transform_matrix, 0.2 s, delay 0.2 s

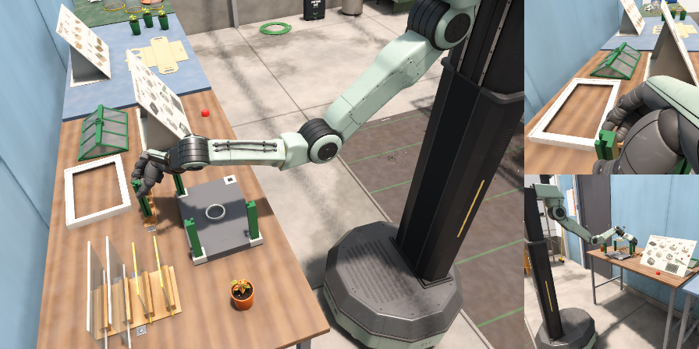R 890 -67 135, 64 3 -77, 4 -100 0, 36, tips 20 29 149, 31 84 150, 8 84 150, -13 48 79. Base. Camera 723 781 857, -16 -72 -67, -96 27 -6
matrix: 0.767 0.044 0.640 0.890 0.035 -0.999 0.027 -0.067 0.641 0.001 -0.768 0.135; gripper: 0.036; thumb: 0.020 0.029 0.149; index: 0.031 0.084 0.150; middle: 0.008 0.084 0.150; ring: -0.013 0.048 0.079
base: 0.000 0.000 0.000

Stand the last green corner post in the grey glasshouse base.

matrix: 0.767 0.045 0.640 0.890 0.035 -0.999 0.028 -0.067 0.641 0.001 -0.768 0.135; gripper: 0.024; thumb: 0.020 0.034 0.149; index: 0.030 0.075 0.150; middle: 0.008 0.077 0.150; ring: -0.013 0.048 0.080
